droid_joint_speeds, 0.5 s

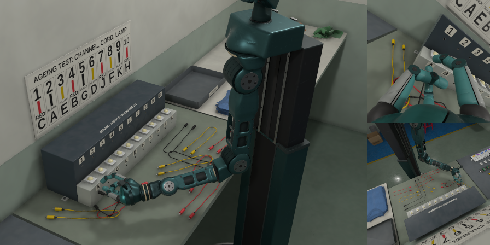R joints 15 -7 88 43 3 51, 502 -215 889, 54 -83 -13, -83 -55 3, 27, tips 0 29 107, 16 9 152, -16 9 152. Torso joints 706. Base. Camera 974 1042 2009, -46 -71 -53, -85 53 3

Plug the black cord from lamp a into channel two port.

[0.21, -0.04, 0.06, -0.49, -0.59, -0.87, 0.82, 0.000, 0.000, 0.000, 0.000, 0.000, 0.000, 0.000, 0.000, 0.000, 0.000, 0.000, 0.000, 0.000]
